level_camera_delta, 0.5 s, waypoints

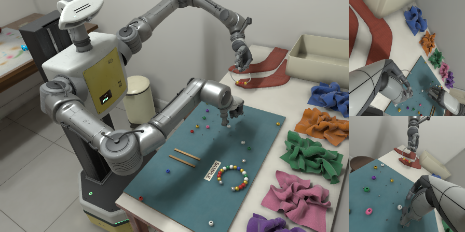R 137 735 807, 2 100 1, 64 -2 77, 10, tips 17 32 122, 18 70 124, 7 47 80, -10 43 71. L 212 647 1043, -44 17 -88, -59 -80 14, 1, tips 17 -39 134, 17 -63 135, 7 -49 68, -11 -47 60. Camera 786, -7 65 76, 99 11 0

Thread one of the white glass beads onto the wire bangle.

R501539501500500500501t500500500i500500500m500500500r500500500 L500500500500500500499t508485495i503517493m500500500r500500500
